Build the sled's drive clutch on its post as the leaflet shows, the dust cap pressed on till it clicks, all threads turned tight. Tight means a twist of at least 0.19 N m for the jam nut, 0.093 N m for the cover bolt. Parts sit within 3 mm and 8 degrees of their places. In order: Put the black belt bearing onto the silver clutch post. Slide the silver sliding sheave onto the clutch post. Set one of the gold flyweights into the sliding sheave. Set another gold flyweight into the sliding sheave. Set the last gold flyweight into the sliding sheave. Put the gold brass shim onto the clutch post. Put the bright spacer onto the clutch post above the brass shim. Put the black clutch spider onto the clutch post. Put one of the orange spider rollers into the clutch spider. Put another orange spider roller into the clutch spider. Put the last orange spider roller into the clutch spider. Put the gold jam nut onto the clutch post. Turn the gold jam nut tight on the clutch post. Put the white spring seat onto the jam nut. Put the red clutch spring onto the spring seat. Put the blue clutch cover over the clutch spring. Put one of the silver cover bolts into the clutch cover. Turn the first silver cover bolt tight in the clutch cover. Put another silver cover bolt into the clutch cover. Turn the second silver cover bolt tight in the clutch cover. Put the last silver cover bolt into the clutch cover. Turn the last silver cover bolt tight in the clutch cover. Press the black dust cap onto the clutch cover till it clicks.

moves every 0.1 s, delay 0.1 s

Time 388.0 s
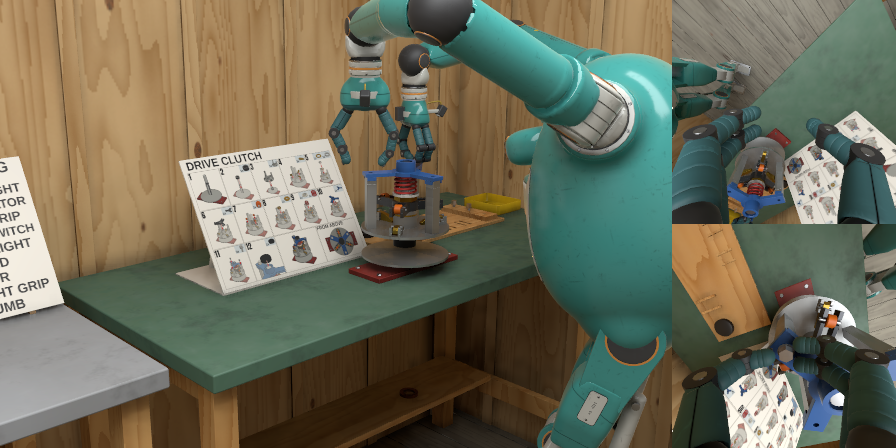C515 R545596732501600500560500420017t500483629i512517630m488516631e608529771 L514574633500600500400500508049t500534645i512467647m488467646e539508563

R500501499499448500500
R500501499500454500500e499503501
R500500499500464500500
R500500500500474500500
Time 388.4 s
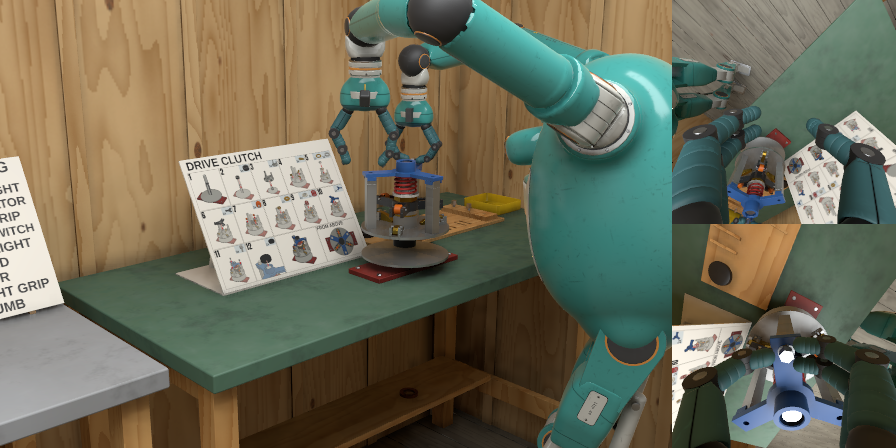C515 R545596732500600500597500477017t500483629i512517630m488516631e608531771 L514574633500600500400500508049t500534645i512467647m488467646e538508563

R500500500500485500500
hold
hold
hold
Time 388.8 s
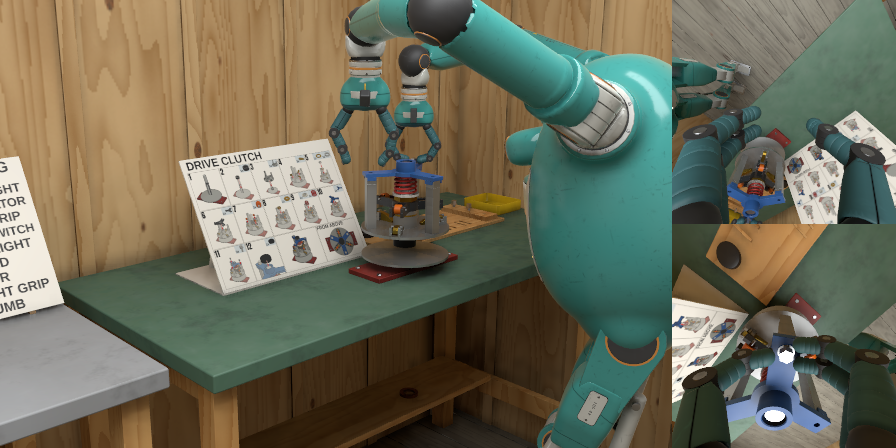C515 R545596732500600500599500490017t500483629i512517630m488516631e608531771 L514574633500600500400500508049t500534645i512467647m488467646e539508563

Rt500505500i500495500m500495500
hold
Ri500495500m500495500
Rt500504500i500498500m500495500
Rt500498500i500499500m500499500
Rt500501498i500497498m500497498
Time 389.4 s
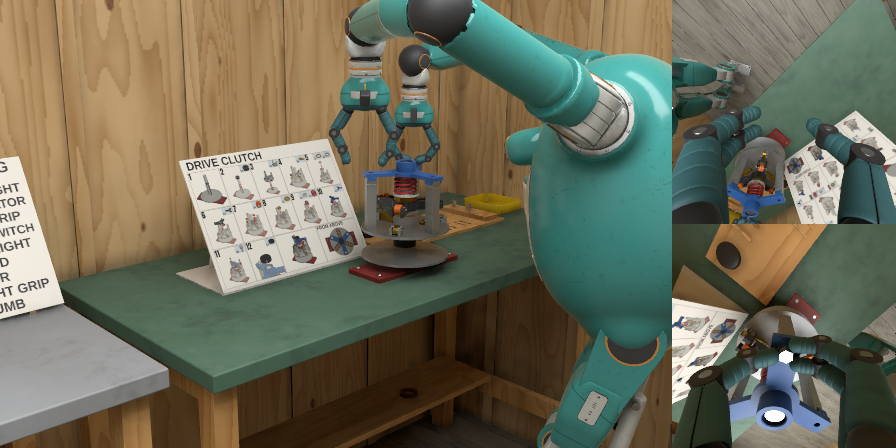C515 R545596732500600500599500490008t500487630i512513631m488511631e608531771 L514574633500600500400500508049t500534645i512467647m488467646e539508563

Rt500503497i500495497m500497497
hold
Rt500502498i500497498m500498498
Rt500503498i500496498m500497498
R500499500500504500500t500504498i500496498m500496498
R500499500500513500500
R500499501500524500500t500505498i500495498m500495498
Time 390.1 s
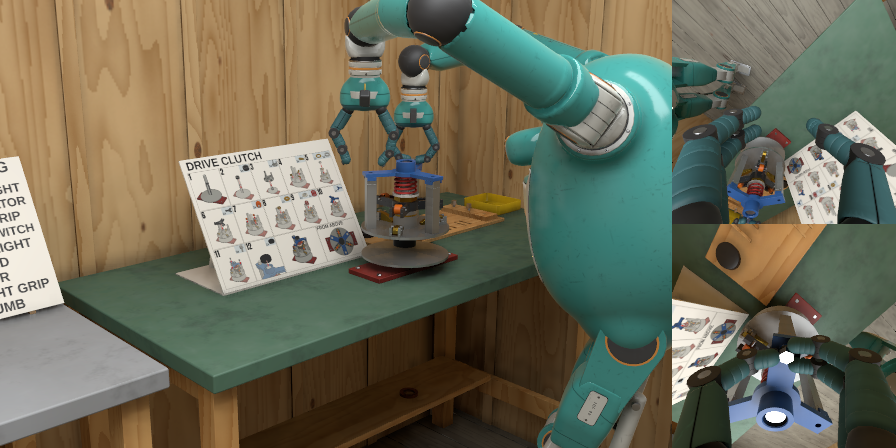C515 R545596732500600500599500484007t500487628i512512630m488511630e608531772 L514574633500600500400500508049t500534645i512467647m488467646e539508563

R500499501500535500500e501494498
R500499501500544500500
R501500501501551500500t500506497i500494497m500494497
R501500501501555500500i500493496m500493496e500494499
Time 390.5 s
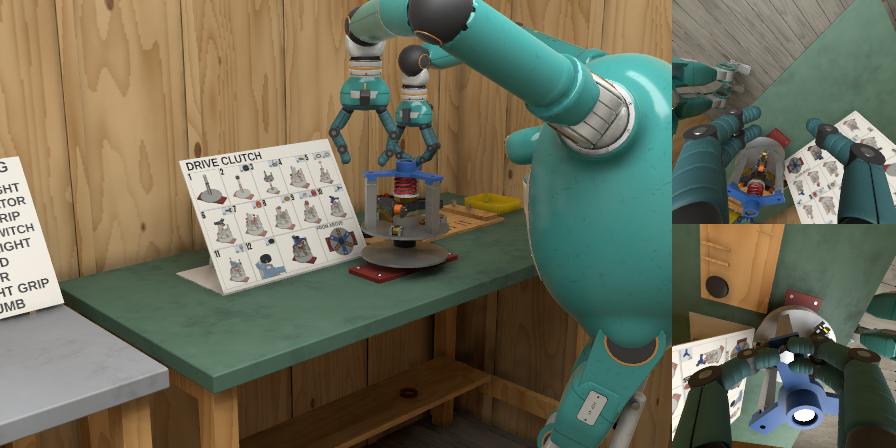C515 R545596732500600500574500433007t500488629i512512631m488512631e608529771 L514574633500600500400500508049t500534645i512467647m488467646e539507563

R501500500500556500500t500507496
R501500500500557500500
R501500500501557500500t500508496i500492496m500492496e501493498
R501500500501557500500
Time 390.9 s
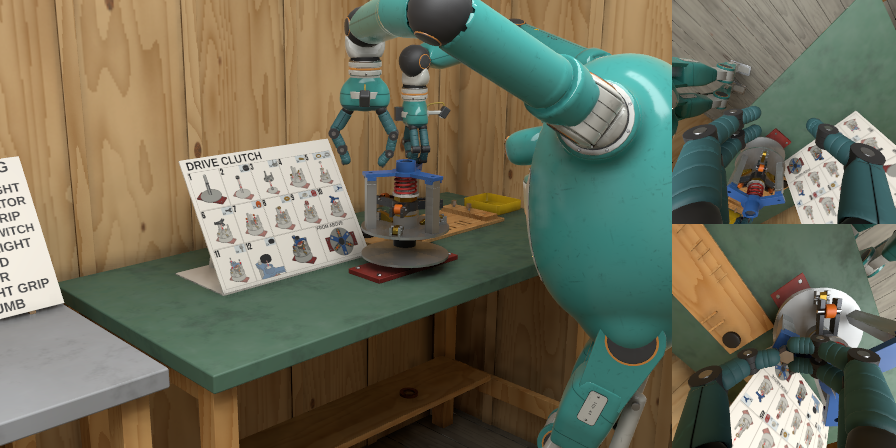C515 R546596733500600500498500400006t500488629i512511631m488511631e609527771 L514574633500600500400500508049t500534645i512467647m488467646e539507563

R501500500500557501500
R501500499500557501500e501493499
R501500499500557500500
R500500499500557500500
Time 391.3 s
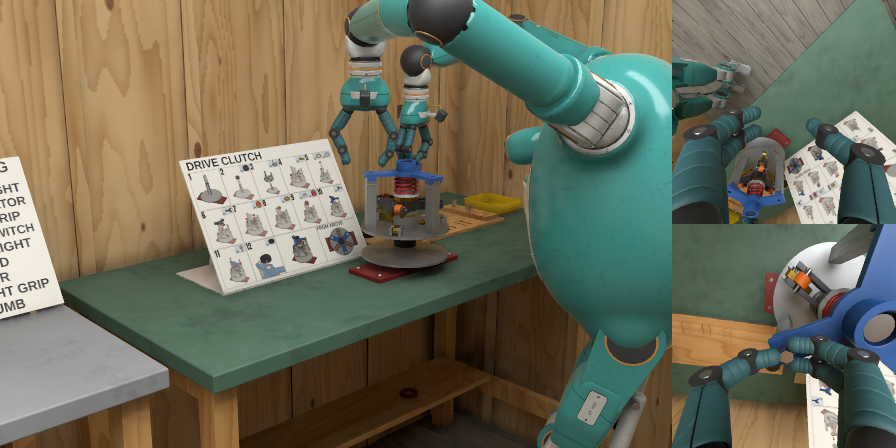C515 R546596732500600500423500436006t500488629i512511631m488511631e609524770 L514574633500600500400500508049t500534645i512467647m488467646e538508563

R500500499501556500500e500492496
R500500499501557500500
R500501499501557500500
R500501499500557501500e499493497
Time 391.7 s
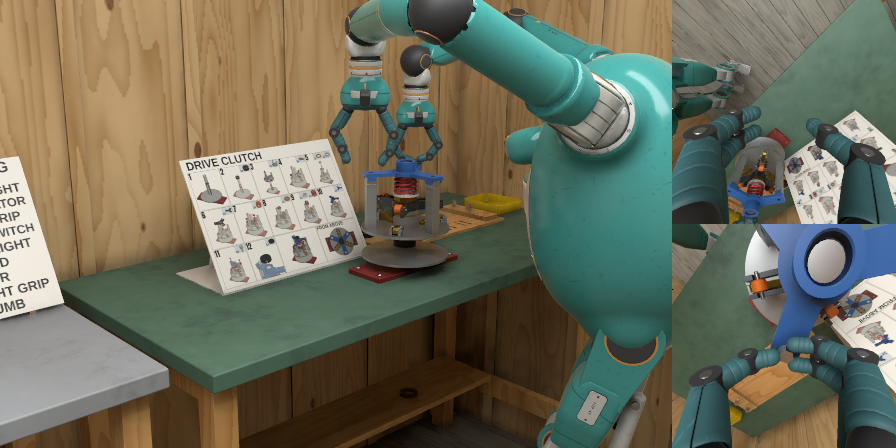C515 R546596732501600500401500517006t500488629i512511631m488511631e609521768 L514574633500600500400500508049t500534645i512467647m488467646e539507563

R499501499500557501500
R499501499501557500500
R499500499501557500500e498492495
R499501500501557501500
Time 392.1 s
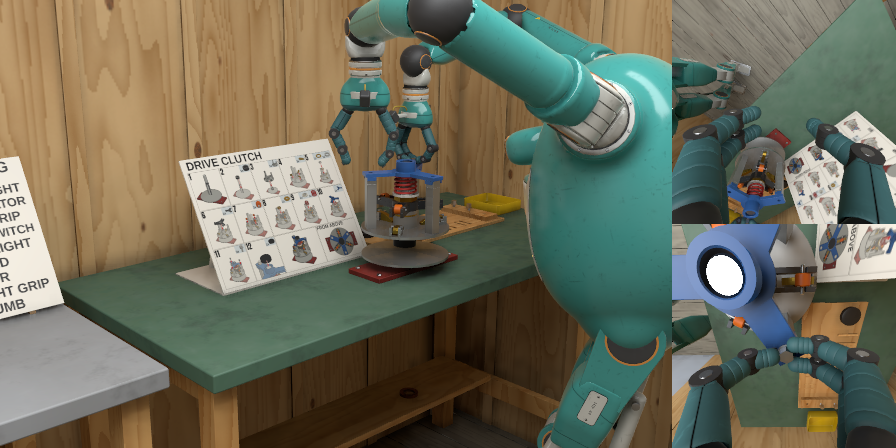C515 R546596731501600500449500586006t500488629i512511631m488511631e608518767 L514574633500600500400500508049t500534645i512467647m488467646e539507563

R499501500501557501500
R499500500500554500500e498491495
R499501500500549500500
R499501500501541500500t500507496i500494496m500493496
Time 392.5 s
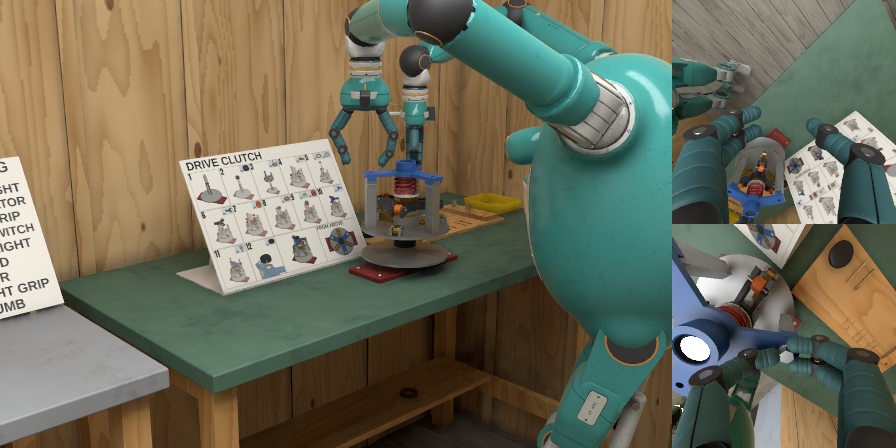C515 R545596731500600500529500596006t500488629i512511631m488511631e608515765 L514574633500600500400500508049t500534645i512467647m488467646e538508563

R500500500501531500500t500503497i500497497m500497497
R500500500500520500500t500498500i500502499m500502499
R500500500500509500500t500496500i500504499m500504499
Rt500495501i500505500m500505500
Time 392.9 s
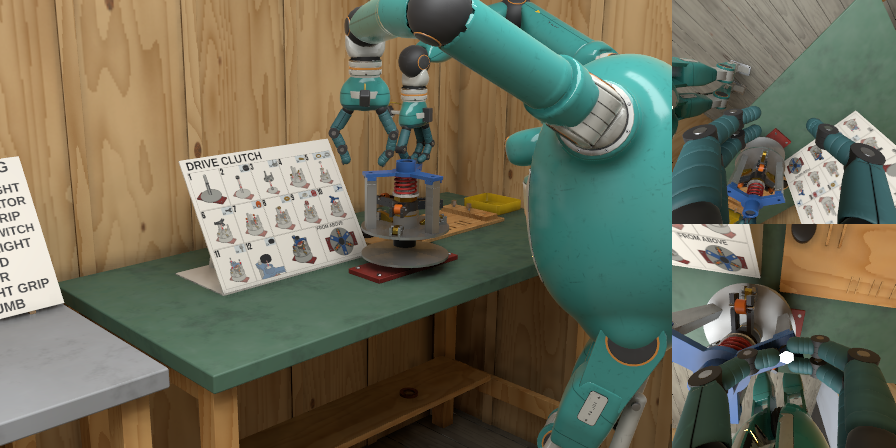C515 R545596731500600500565500576007t500487629i512511630m488512630e607514764 L514574633500600500400500508049t500534645i512467647m488467646e538508563

Ri500505500m500505500
Rt500499500i500504500
Ri500501500m500501500
Ri500499500m500499500
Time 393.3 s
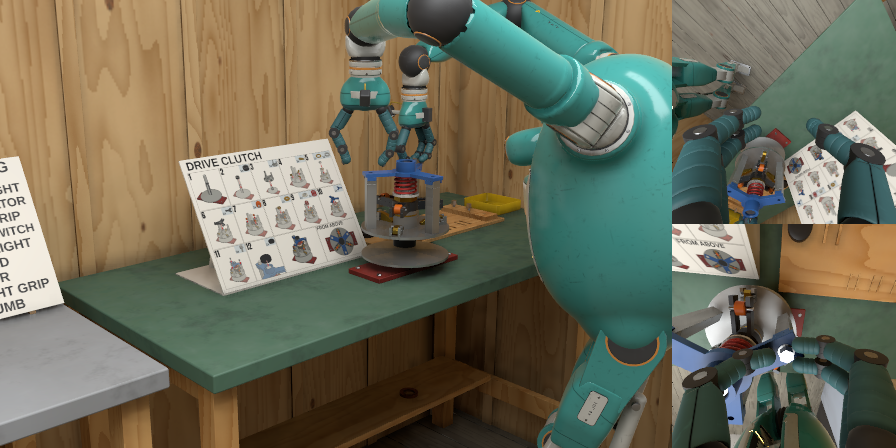C515 R545596731500600500565500576016t500483629i512517630m488516630e608514764 L514574633500600500400500508049t500534645i512467647m488467646e539508563

R500500500500497500500t500499500i500499500m500500501
R500500500500488500500
R500500500500477500500m500501500e501501501
R501499500500466500500
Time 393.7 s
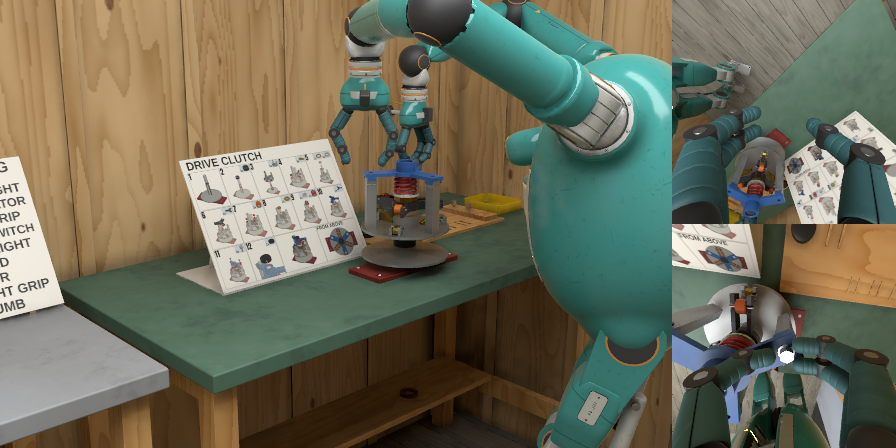C515 R545596731500600500555500584016t500483629i512516630m488516631e608514765 L514574633500600500400500508049t500534645i512467647m488467646e539508563

R501499500500458500500
R501501500499451499500
R501500500499445499500e501506504
R501500500499443500500
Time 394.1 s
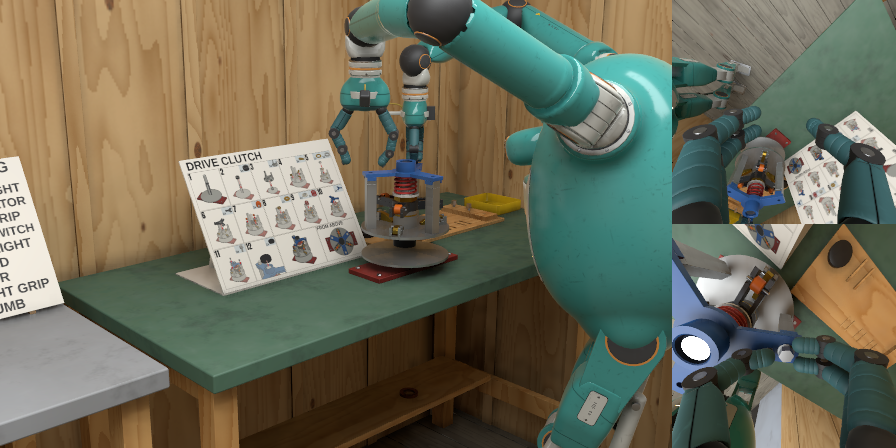C515 R546596731501600500490500600017t500483629i512516630m488517631e608517766 L514574633500600500400500508049t500534645i512467647m488467646e539508563

R501500500499444500500
R501500501500444500500e501507503
R501500501500443500500
R501500501499443500500
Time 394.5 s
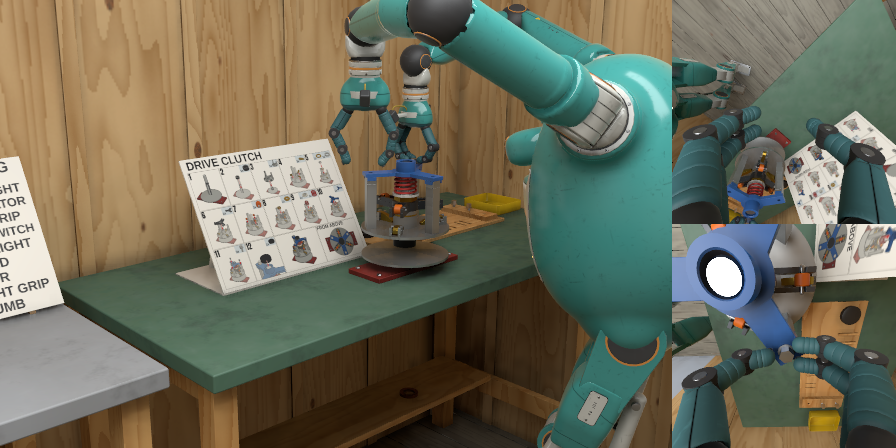C515 R546596732500600501418500558017t500482629i512516630m488517631e609520768 L514574633500600500400500508049t500534645i512467647m488467646e539507563

R500501501499444499500e500507503
R499500501500444499500
R500500501500443500500
R500500501499443500500e501505503
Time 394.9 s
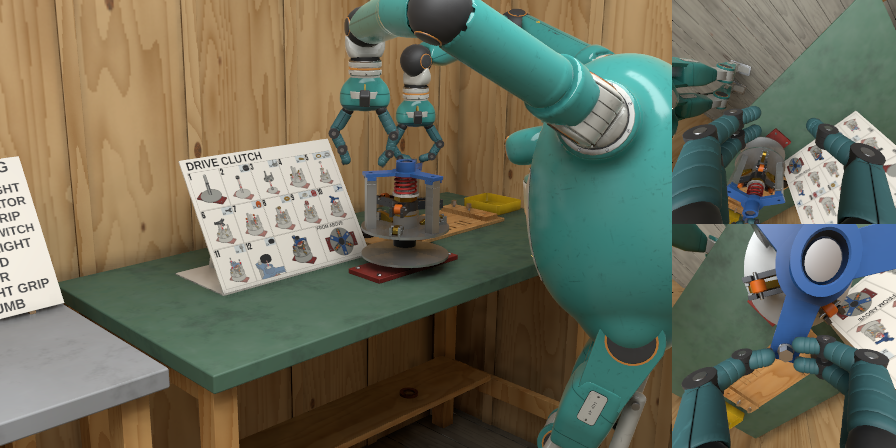C515 R546596732500600500403500476017t500482629i512516630m488517631e609524770 L514574633500600500400500508049t500534645i512467647m488467646e539507563

R499500501499444499500
R499500501500443499500
R499500501500443500500e500505501
R499500501499444500500
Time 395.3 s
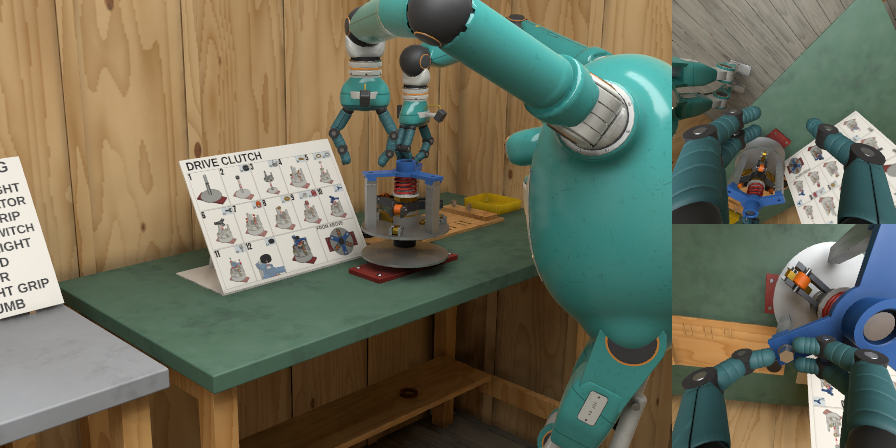C515 R546596732500600500455500410017t500482629i512516630m488517631e609526771 L514574633500600500400500508049t500534645i512467647m488467646e539508563

R499500500499444500500
R499501499500443499500e498505501
R498500499500443500500
R498500499499444500500
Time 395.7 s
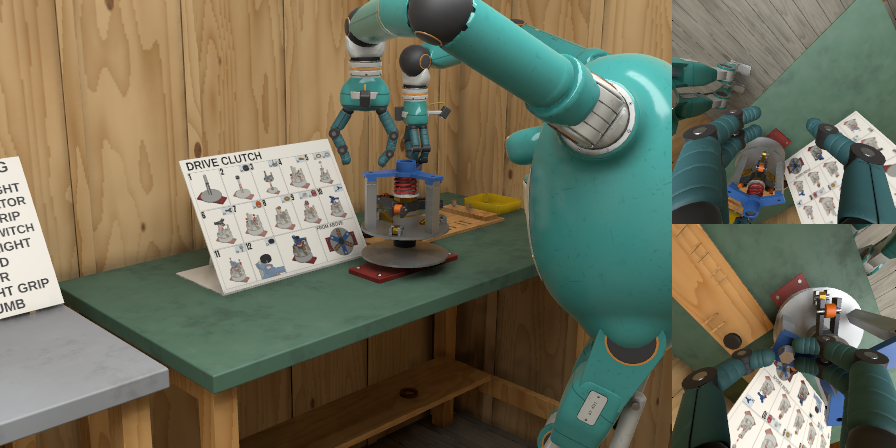C515 R546596732500600500539500408017t500482629i512516630m488517631e608529771 L514574633500600500400500508049t500534645i512467647m488467646e539508563

R499500500499446500500e499503500
R500501500500451500500
R500500499500458500500
R500501499500468500500
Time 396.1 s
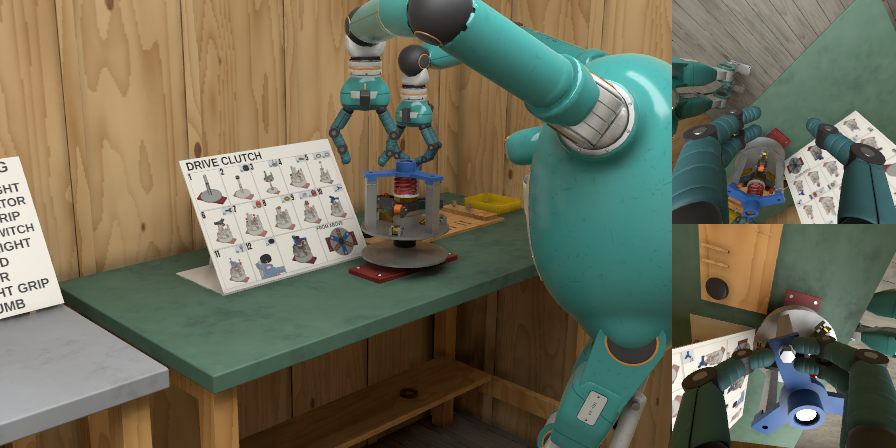C515 R545596732500600500592500461017t500482629i512516630m488517631e608531771 L514574633500600500400500508049t500534645i512467647m488467646e539508563

R499501500500479500500
R500500500500490500500
R500500500500497500500
R500500500
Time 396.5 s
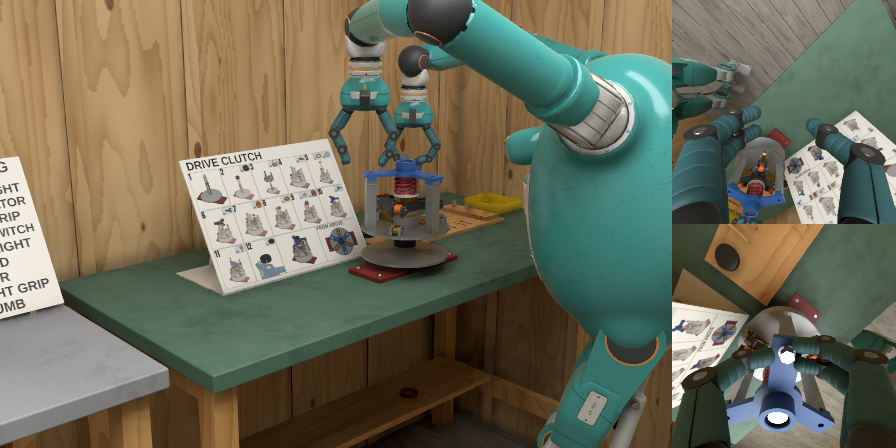C515 R545596732500600500599500487017t500482629i512516630m488517631e608532772 L514574633500600500400500508049t500534645i512467647m488467646e539508563

hold
Rt500505500i500495500m500495500
hold
Rm500495500
Rt500503500i500501500m500499500
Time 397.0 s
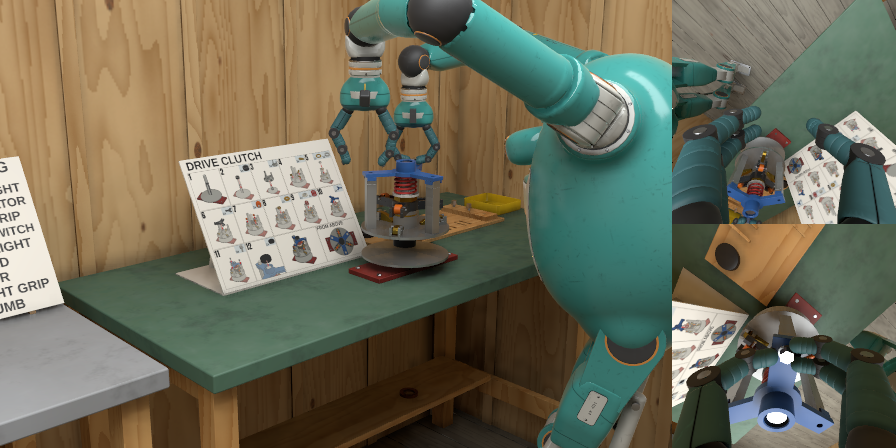C515 R545596732500600500599500487008t500487629i512513631m488513631e608532772 L514574633500600500400500508049t500534645i512467647m488467646e539508563

Rt500503500i500501500m500501500
Rt500499500i500499500m500499500
Rt500501498i500496498m500496498
hold
R500500500500504500500
R500500500500512500500t500503498i500495498m500496498
R500499500500523500500t500504498m500495498e500495499
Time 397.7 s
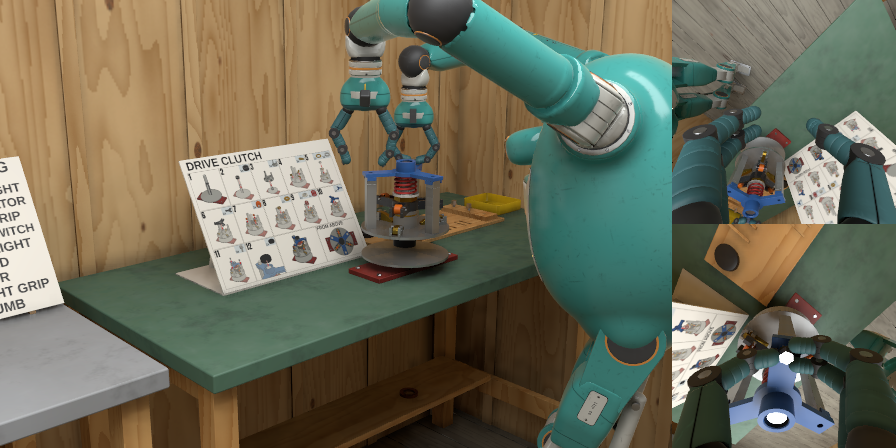C515 R545596732500600500598500483008t500487629i512513630m488512630e608532772 L514574633500600500400500508049t500534645i512467647m488467646e539508563

R500499500500533500500t500505498i500495498
R500499501501542500500i500495498m500495498
R500500501501550500500e501494498
R501500501500555500500t500506497i500494497m500494497
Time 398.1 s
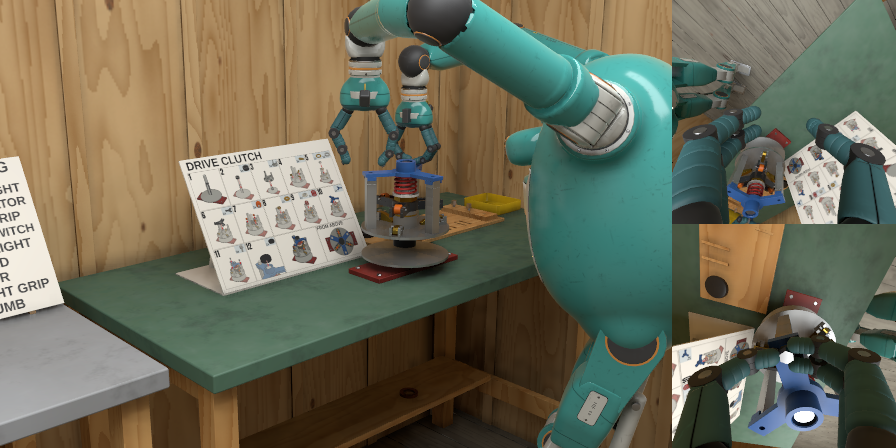C515 R545596732500600500575500434007t500488629i512511631m488512631e608529771 L514574633500600500400500508049t500534645i512467647m488467646e539508563

R501500500500557500500t500507496i500493496m500493496
R501500500501557500500e500494499
R501500500501556500500
R501500500500556501500m500493496
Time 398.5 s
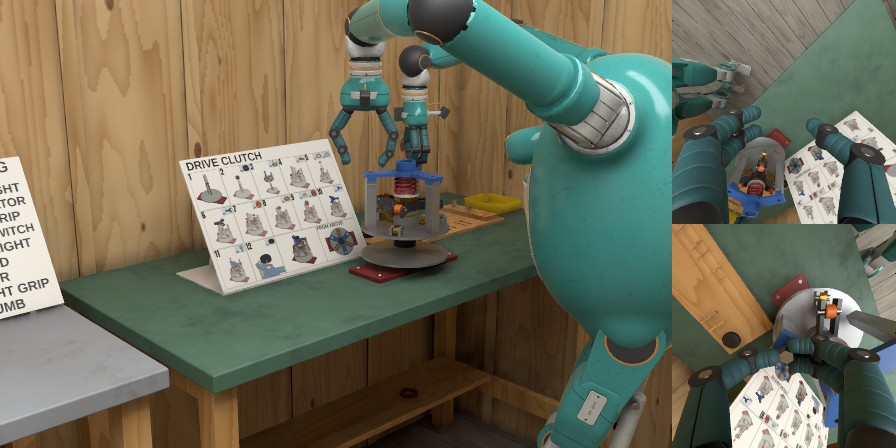C515 R546596732500600500499500400007t500488629i512511631m488511631e609527771 L514574633500600500400500508049t500534645i512467647m488467646e539508563

R501500499500557501500e501493498
R501500499501557500500
R500500499500556500500
R500500499500557500500e500493498
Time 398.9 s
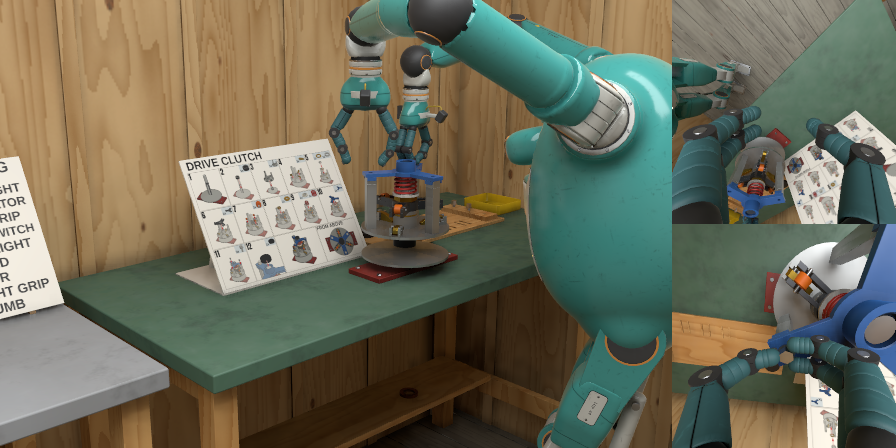C515 R546596732500600500424501435007t500487629i512511631m488511631e609525770 L514574633500600500400500508049t500534645i512467647m488467646e539508563

R500500499501557500500
R500500499501557500500
R500500499500556501500e500493497
R499500499500556501500
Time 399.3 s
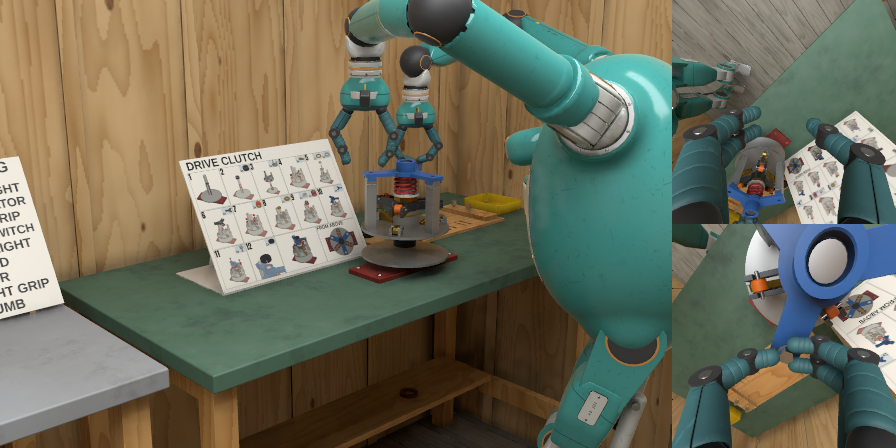C515 R546596732501600500401501516006t500487629i512511631m488511631e609522769 L514574633500600500400500508049t500534645i512467647m488467646e539508563

R499500499501557500500
R499500499501557500500e498492495
R499500499501557501500
R499500500501556501500
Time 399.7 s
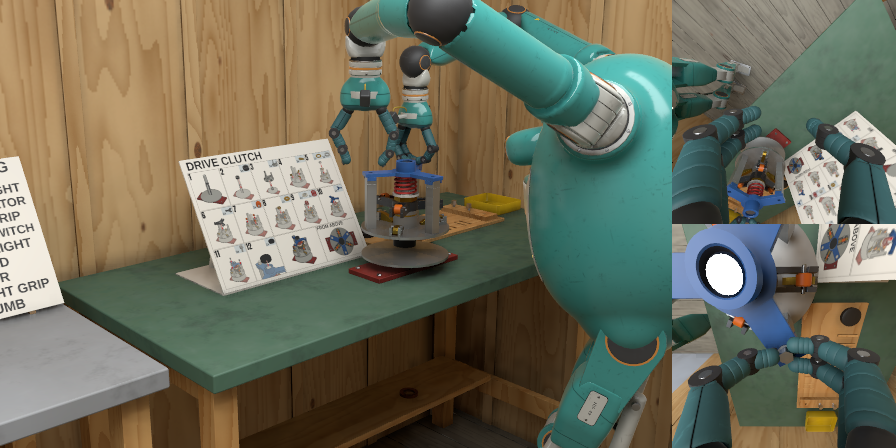C515 R546596731501600500448500585006t500488629i512511631m488511631e608518767 L514574633500600500400500508049t500534645i512467647m488467646e539508563

R499500500500556500500e498492495
R499500500500555500500
R499500500501550500500
R499500501501542500500
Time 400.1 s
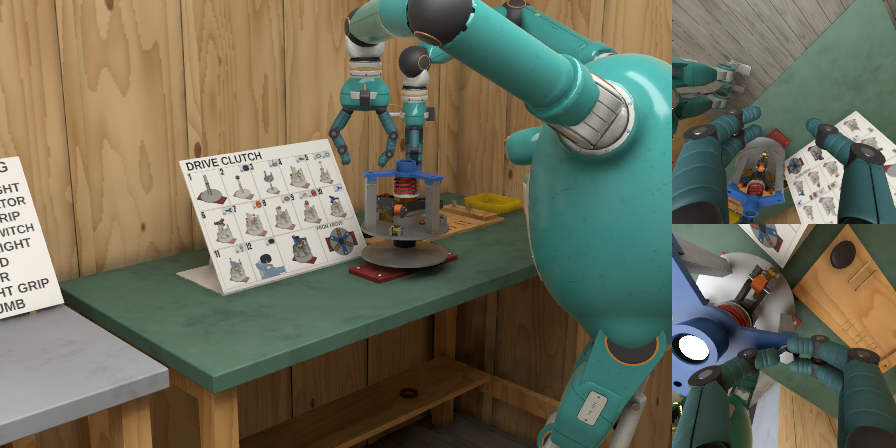C515 R545596731500600500528500596006t500488629i512511631m488511631e608516765 L514574633500600500400500508049t500534645i512467647m488467646e539508563

R499500501501532500500t500504498i500497498m500497498e499493496
R500500501501521500500t500498499i500502499m500502499
R500500500500510500500t500496501i500504500m500504500
R500500500500503500500t500495501i500505500m500505500
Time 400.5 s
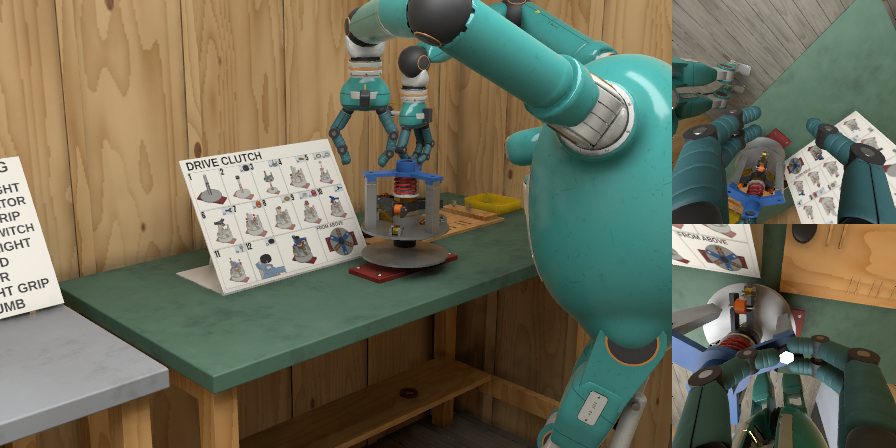C515 R545597731501600500565500576007t500487629i512511630m488512630e607514764 L514574633500600500400500508049t500534645i512467647m488467646e538508563

Ri500505500
Ri500504500m500503500
R500500500500496500500t500498500i500502500
R500500500500487500500t500499500
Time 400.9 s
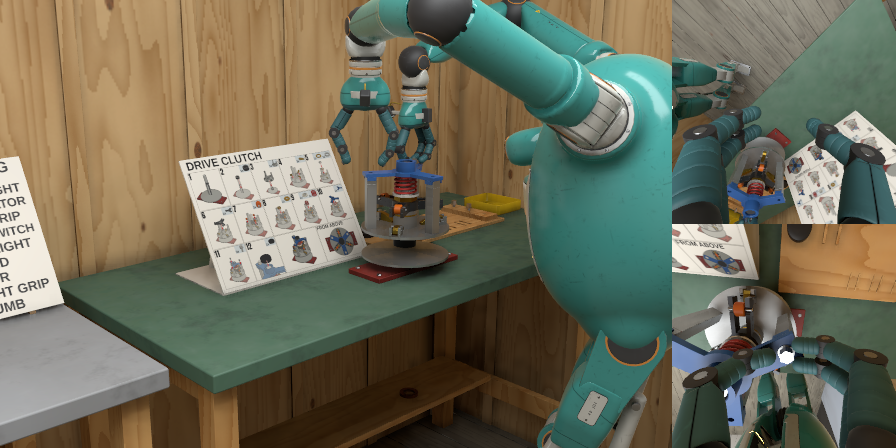C515 R545596731500600500565500576016t500483630i512517630m488516631e607514764 L514574633500600500400500508049t500534645i512467647m488467646e539508563

R500499500500477500500
R501499500500467500500
R501500500499458500500e501505503
R501500499499450500500
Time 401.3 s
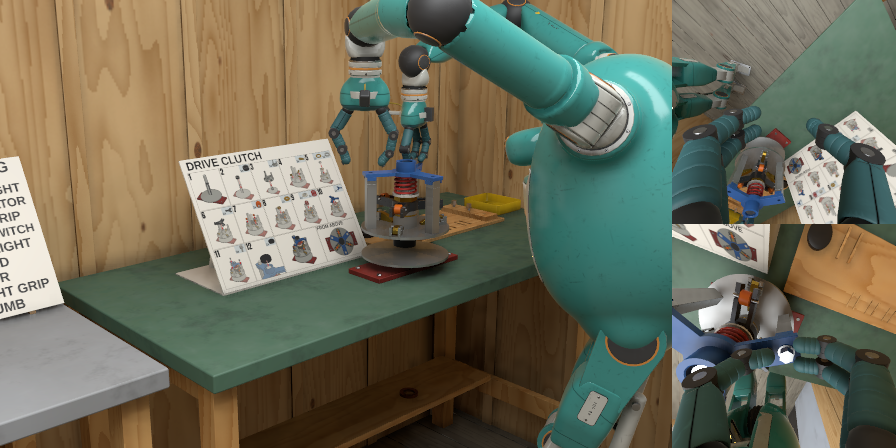C515 R545596731500600500529500596018t500482630i512517630m488517631e608516766 L514574633500600500400500508049t500534645i512467647m488467646e539508563

R501500500500445500500
R501500500500443499500e501507504
R501500500499444499500
R501500501499444500500
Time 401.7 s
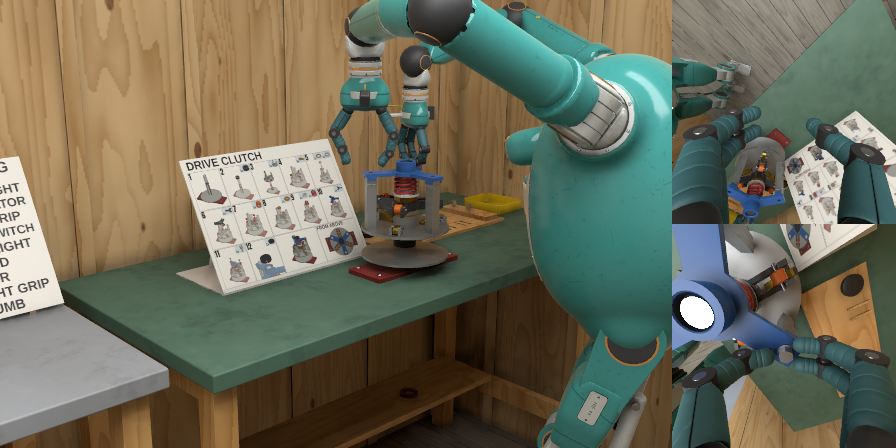C515 R546596731500600500449500586018t500482630i512517630m488517631e608519767 L514574633500600500400500508049t500534645i512467647m488467646e539508563

R501500502499443500500e502506504
R501500501500443500500
R500500501500443500500
R500500501499443499500e500506502
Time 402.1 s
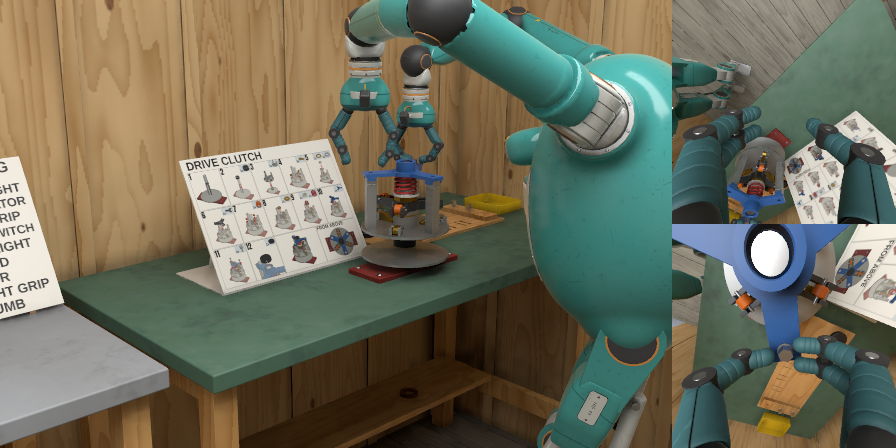C515 R546596732500600500402500518018t500482630i512517630m488517631e609522769 L514574633500600500400500508049t500534645i512467647m488467646e539508563

R500500501499444499500
R499500500500444500500
R499501501500443500500e499506502
R499500501500443500500
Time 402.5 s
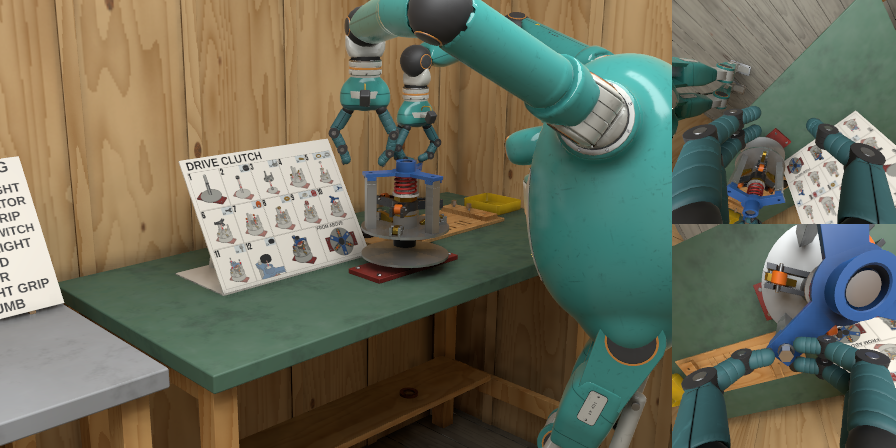C515 R546596732500600500422500437018t500482630i512517630m488517631e609525770 L514574633500600500400500508049t500534645i512467647m488467646e539508563

R499499501499443500500
R499500500499443499500e499505501
R499500500500444499500
R498500500500444500500
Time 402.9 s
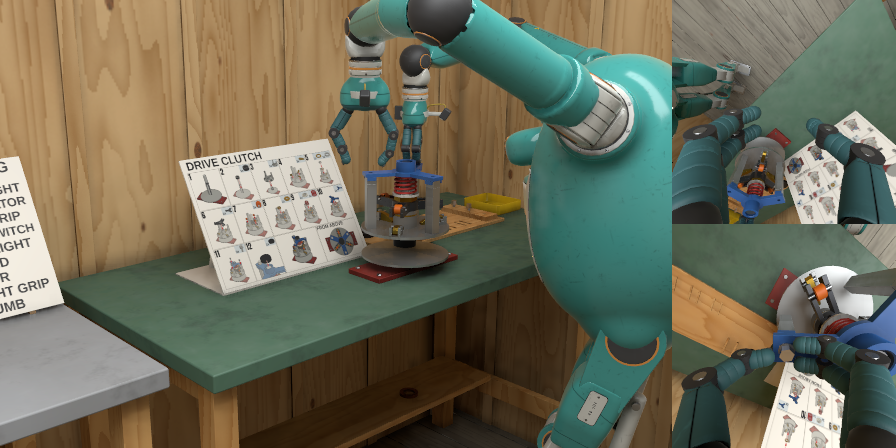C515 R546596733500600500497500400018t500482630i512517630m488517631e609528771 L514574633500600500400500508049t500534645i512467647m488467646e539508563

R498501500499443500500e499505500
R499500500500443500500
R500500499500446500500
R500502499500451499500
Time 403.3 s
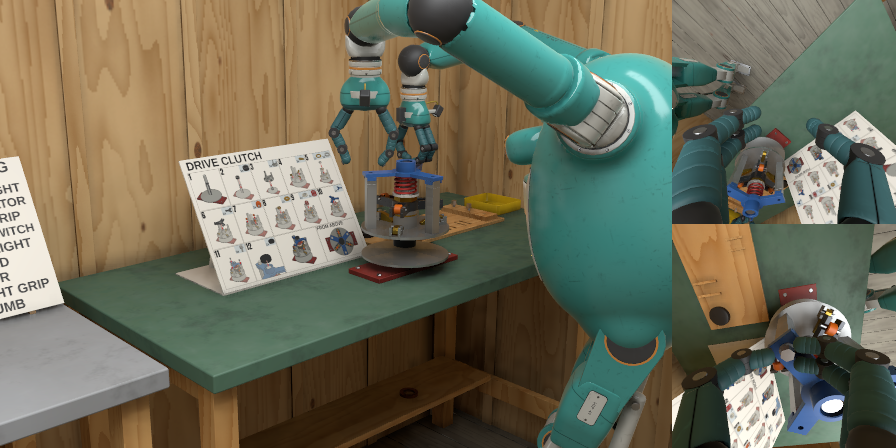C515 R545596733500600500574500432018t500482630i512517630m488517631e608530771 L514574633500600500400500508049t500534645i512467647m488467646e539507563

R499501499500458500500e499502500
R499500499499468500500
R500500500500478500500
R500500500500490500500
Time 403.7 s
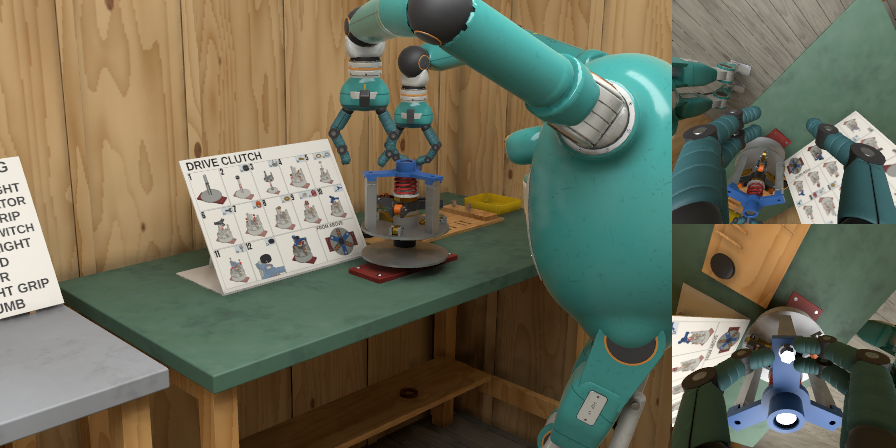C515 R545596732500600500598500483018t500482630i512517630m488517631e608531771 L514574633500600500400500508049t500534645i512467647m488467646e539507563

hold
R500500500500500500500
hold
Rt500505500i500495500m500495500
hold
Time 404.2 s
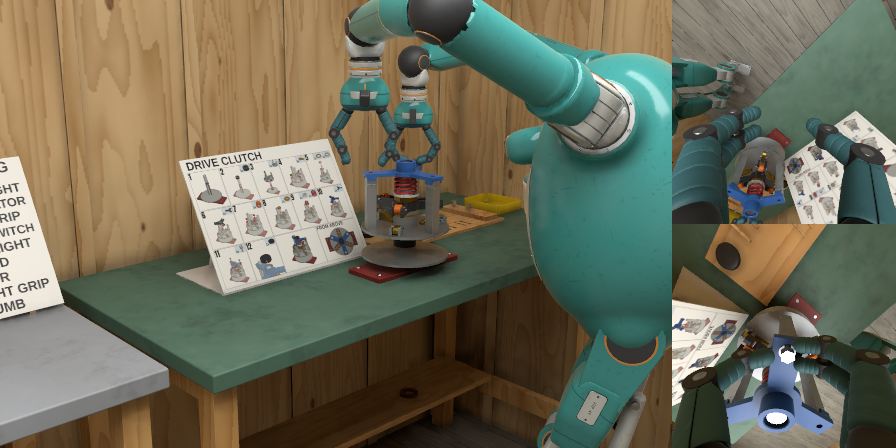C515 R545596732500600500599500488017t500483630i512516630m488516631e608532771 L514574633500600500400500508049t500534645i512467647m488467646e539507563

Rt500505500i500495500m500495500
Rt500504500i500498500m500499500
Rt500503500i500501500
Rt500500499i500498499m500498499
Rt500504496i500493497m500493497
Rt500509493i500489494m500488494
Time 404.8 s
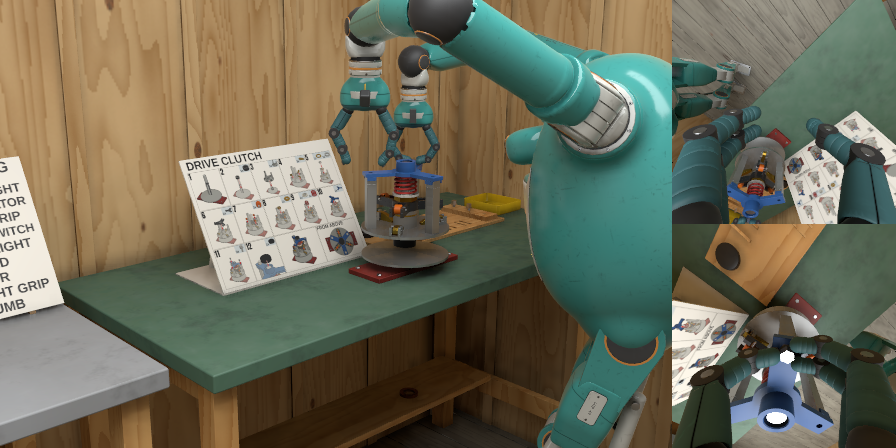C515 R545596732500600500599500488009t500488629i512513631m488514631e608532771 L514574633500600500400500508049t500534645i512467647m488467646e539507563

R500500500500503500500t500511492i500488493m500487493
R500500500500512500500t500509494i500491495m500491495
R500500500500522500500t500508495i500492496m500492496
R500500500500532500500e500495499
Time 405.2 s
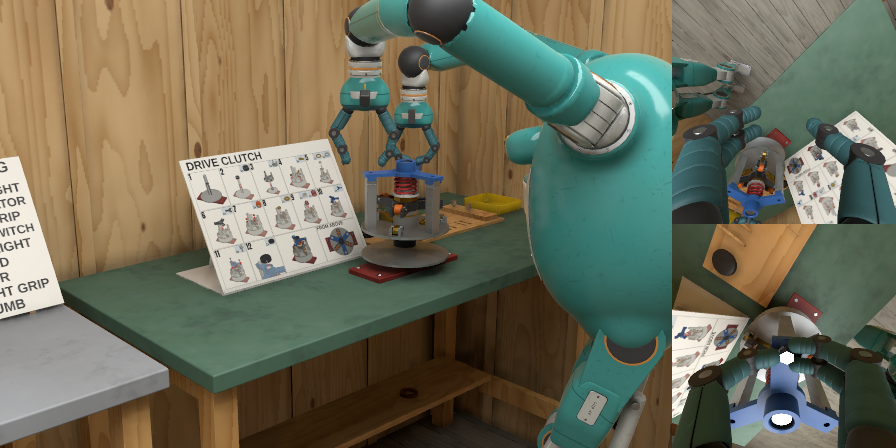C515 R545597732500600500596500470007t500488629i512513631m488512631e608531771 L514574633500600500400500508049t500534645i512467647m488467646e539507563

R500500501500541500500
R500500501501549500500t500509494i500491495m500492495
R500500501501553500500t500510493i500490494m500490494e501495499
R501500500500554501500t500511492i500489494
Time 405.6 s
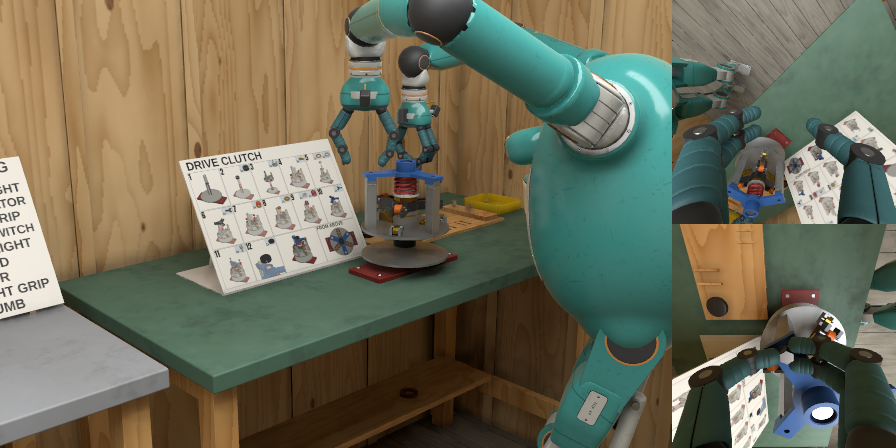C515 R545597733500600500554500416007t500488629i512512631m488512631e608529771 L514574633500600500400500508049t500534645i512467647m488467646e539507563

R501500500500555501500t500512491i500488493m500489493
R501500500500555500500t500513491i500487493m500488493e500493499
R501500500501555500500
R502500500501555500500t500513492i500488494
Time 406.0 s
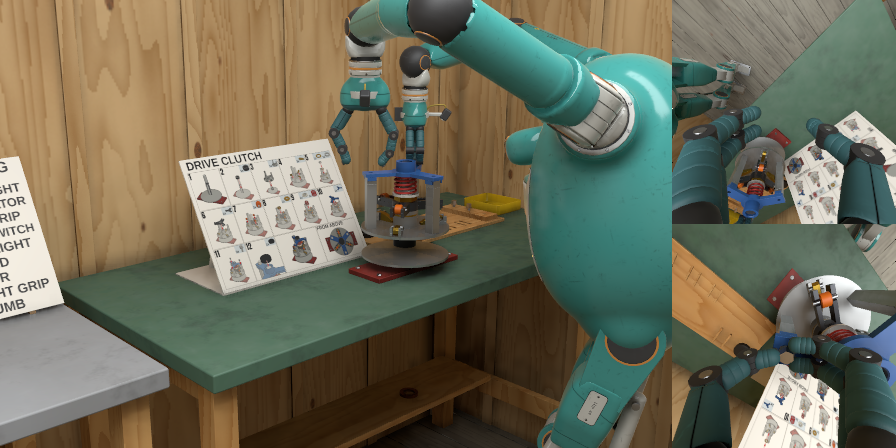C515 R546597733500600500473500404007t500488629i512512631m488512631e609527771 L514574633500600500400500508049t500534645i512467647m488467646e538508563

R502500500500555500500e501494498
R501500500500555500500t500510493i500490495m500490495
R501500499501555500500
R501501499501555500500t500511492i500489494m500489494e500493497
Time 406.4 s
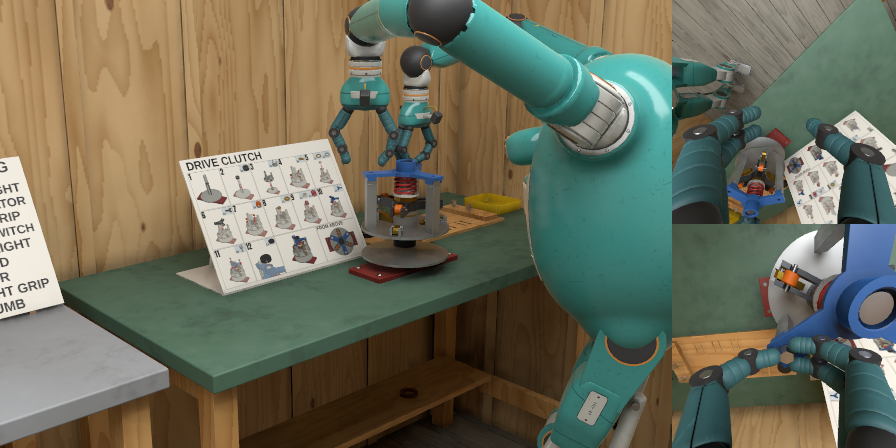C515 R546597732500600500411500455007t500488629i512512631m488512631e609525770 L514574633500600500400500508049t500534645i512467647m488467646e539508563

R500501499500555500500
R500501499500555500500
R500501499501555500500e499493497
R500501499501555500500
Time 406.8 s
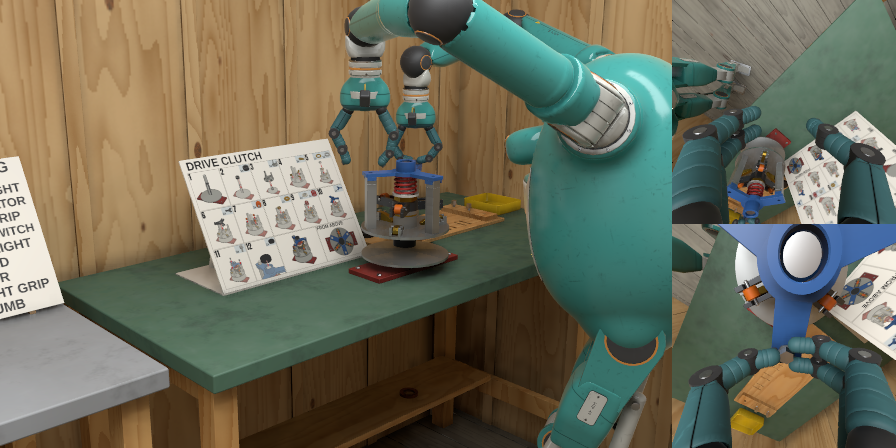C515 R546597732500600500406500535007t500488629i512512631m488512631e609522769 L514574633500600500400500508049t500534645i512467647m488467646e539507563

R500501500501551500500
R500500500500540500500
R500500500500530500500t500513491i500488493m500488493e499494497
R500501500500521500500
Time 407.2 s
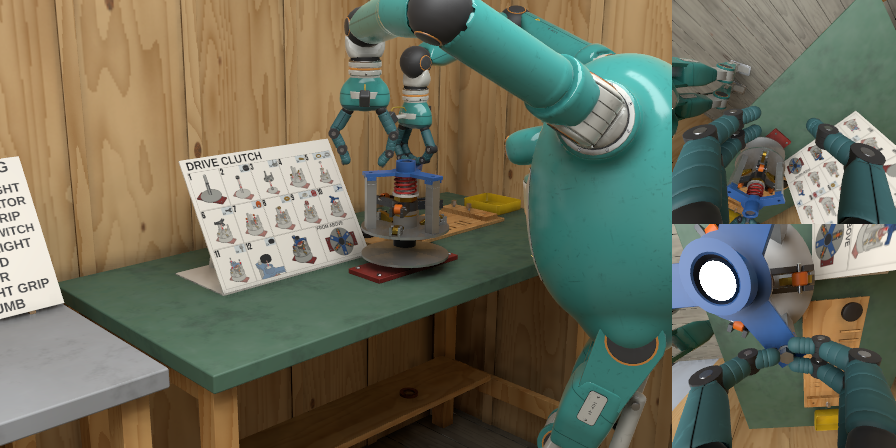C515 R546597731500600500445500583007t500488629i512512631m488512631e608519767 L514574633500600500400500508049t500534645i512467647m488467646e539508563

R500500500500514500500
R500500500500509500500i500488493
R500501500500506500500
R500500500500505500500
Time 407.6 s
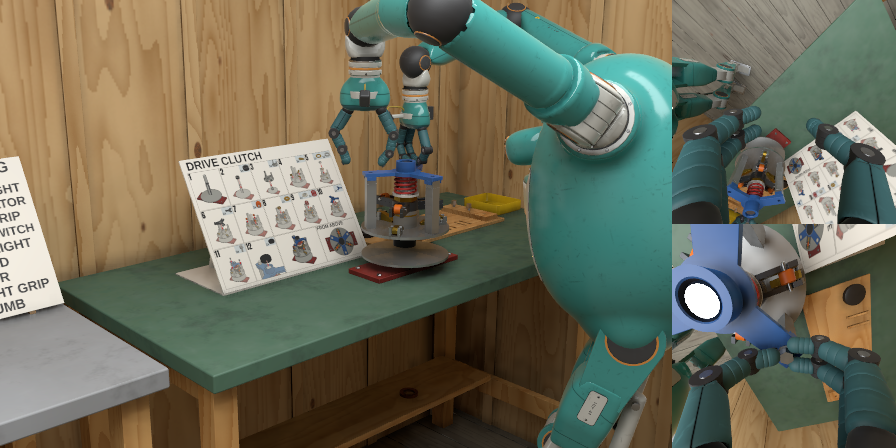C515 R546597731501600500459500591007t500488630i512511631m488512631e608519767 L514574633500600500400500508049t500534645i512467647m488467646e539508563

R500500500500505500500
R500501500500505500500
R500501500500504500500
R500500500500504500500
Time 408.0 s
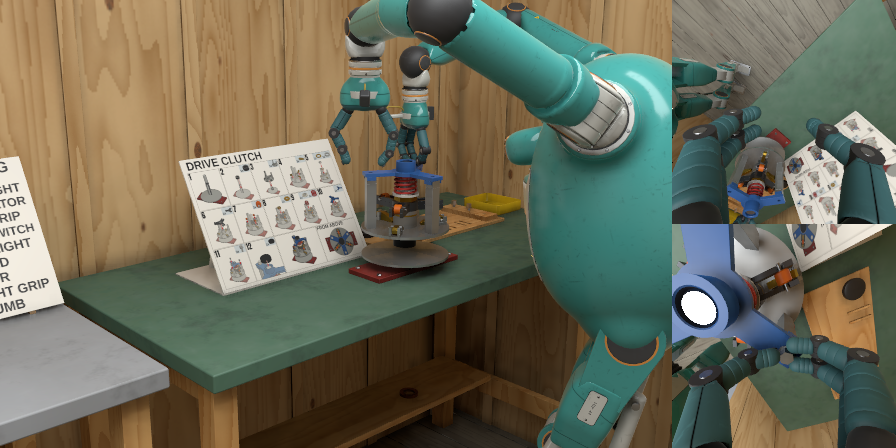C515 R546597731501600500465500594006t500488630i512510630m488512631e608519767 L514574633500600500400500508049t500534645i512467647m488467646e539508563

R500500500500505500500
R500501501500505501500
R500500500500498500500
hold
